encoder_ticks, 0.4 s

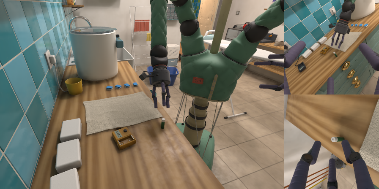R joints 9 17 45 91 133 16 34, 613 -132 94, 63 37 -68, 15 -92 -36, 46. L joints 26 24 19 96 62 79 36, 515 163 274, 19 -97 -13, -98 -19 0, 102. Torso joints 287. Camera 1120 18 452, -77 -38 -51, -45 89 2
2146,2244,2554,3083,3556,2234,2432,46,2348,2316,2266,3143,2754,2941,2459,102,287

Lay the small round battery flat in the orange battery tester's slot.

2136,2312,2566,3005,3581,2232,2415,46,2348,2316,2266,3143,2754,2941,2459,102,287
